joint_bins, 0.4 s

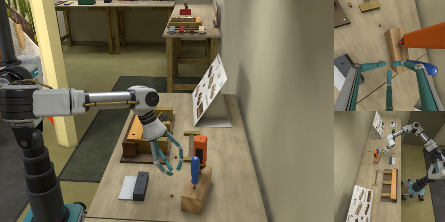R joints 121 52 -124 89 -92 64 -86, 671 -321 119, 39 -11 -92, 48 -82 30, 23, tips 0 -18 199, 16 8 199, -16 9 199. Torso joints 331. Base. Camera 699 -1232 815, -5 89 -45, 100 4 -2

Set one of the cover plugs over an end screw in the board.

107 117 134 91 161 144 45 35 128 128 128 128 128 128 128 128 128 128 128 128 128
